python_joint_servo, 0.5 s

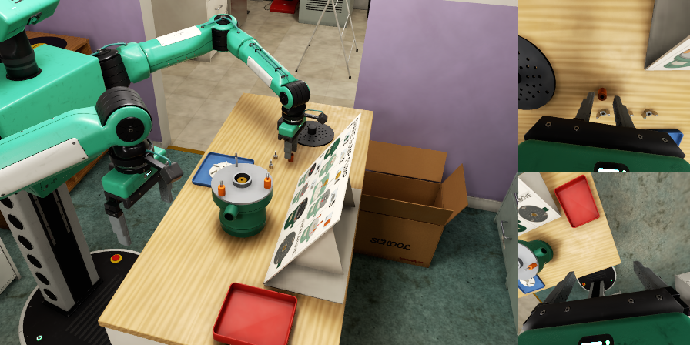R joints 120 40 -96 92 -67 102 -127, 586 -216 319, 0 0 -100, 0 -100 0, 110. L joints 103 62 -113 93 95 -79 28, 601 442 40, 0 1 -100, -1 -100 -1, 36. Torso joints 605. Base. Camera 1014 -631 873, -34 70 -63, 90 45 1
right.servo_j([2.088, 0.703, -1.672, 1.601, -1.171, 1.784, -2.219])
right.gripper.move(0.110)
left.servo_j([1.798, 1.088, -1.969, 1.618, 1.660, -1.374, 0.491])
left.gripper.move(0.036)
torso.move(0.605)
base.move(0.000, 0.000, 0.000)

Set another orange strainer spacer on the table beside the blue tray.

left.servo_j([1.958, 0.989, -1.910, 1.712, 1.763, -1.532, 0.755])
